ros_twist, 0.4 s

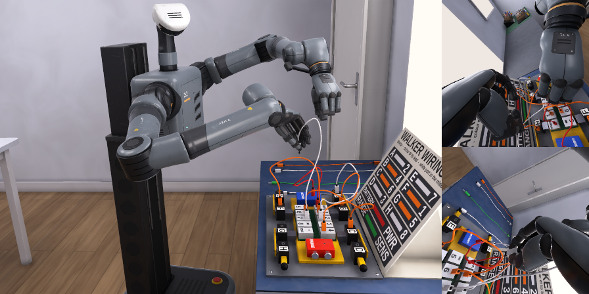R 513 -180 252, 50 7 -87, 12 98 15, 0, tips 16 41 122, 25 62 125, 6 54 123, -13 53 121. L 579 -130 319, 1 -1 -100, -43 90 -2, 7, tips 17 -30 108, 25 -62 108, 6 -44 75, -13 -40 66. Base. Camera 609 -1358 623, -26 92 -30, 97 26 -5

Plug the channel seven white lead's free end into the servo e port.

right_twist: {linear: {x: -0.089, y: 0.176, z: -0.067}, angular: {x: 0.27, y: 0.05, z: -0.14}}
right_gripper: {position: 0.000}
right_thumb: {thumb_x: 0.002, thumb_y: 0.012, thumb_z: -0.009}
right_index: {index_x: -0.002, index_y: -0.011, index_z: -0.006}
right_middle: {middle_x: 0.000, middle_y: -0.005, middle_z: -0.002}
right_ring: {ring_x: 0.000, ring_y: 0.000, ring_z: 0.000}
left_twist: {linear: {x: -0.040, y: 0.225, z: 0.035}, angular: {x: 0.01, y: -0.01, z: -0.18}}
left_gripper: {position: 0.007}
left_thumb: {thumb_x: 0.000, thumb_y: 0.000, thumb_z: 0.000}
left_index: {index_x: 0.000, index_y: 0.000, index_z: 0.000}
left_middle: {middle_x: 0.000, middle_y: 0.000, middle_z: 0.000}
left_ring: {ring_x: 0.000, ring_y: 0.000, ring_z: 0.000}
cmd_vel: {linear: {x: 0.000, y: 0.000}, angular: {z: 0.000}}
